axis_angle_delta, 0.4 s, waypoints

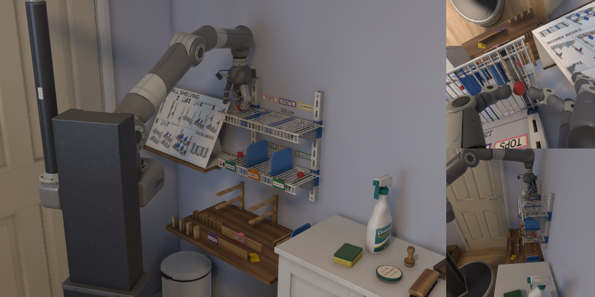R 767 -195 521, 2 -1 -100, 84 55 1, 29, tips 0 -29 158, 30 106 171, 0 24 160, -30 106 171. Base. Camera -1366 -697 1131, 91 25 -34, 26 -97 0

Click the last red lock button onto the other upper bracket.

position: -0.1 0.2 1.4; gripper: 5.7; thumb: 0.0 -1.2 0.7; index: 0.0 1.8 -1.3; middle: 0.0 2.0 1.3; ring: 0.0 1.7 -1.3
